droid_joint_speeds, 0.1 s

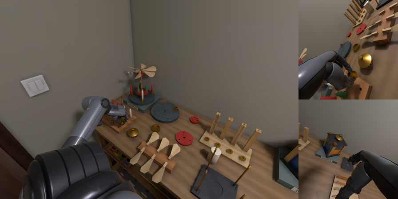R joints 64 93 -49 109 -98 67 -142, 548 -256 1150, 0 0 -100, 100 0 0, 96, tips 17 -13 122, 29 106 123, 6 107 125, -18 107 121. L joints -29 27 49 114 65 -72 -53, 301 617 912, 15 22 -97, -96 25 -9, 5, tips 16 -31 123, 25 -61 125, 6 -44 67, -13 -40 59. Torso joints 700. Base. Head 54 36. Camera 100 70 1471, 48 65 -59, 81 -59 0

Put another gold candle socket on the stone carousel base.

[-0.01, 0.03, 0.01, 0.02, 0.02, -0.02, 0.00, 0.00, 0.000, 0.000, 0.000, 0.000, 0.000, 0.000, 0.000, 0.000, 0.000, 0.000, 0.000, 0.000, 0.27, 0.26, -0.33, 0.02, 0.05, -0.11, 0.01, 1.00, 0.000, 0.000, 0.000, 0.000, 0.000, 0.000, 0.000, 0.000, 0.000, 0.000, 0.000, 0.000, 0.000, 0.000, 0.000, 0.00, 0.00, 0.00]
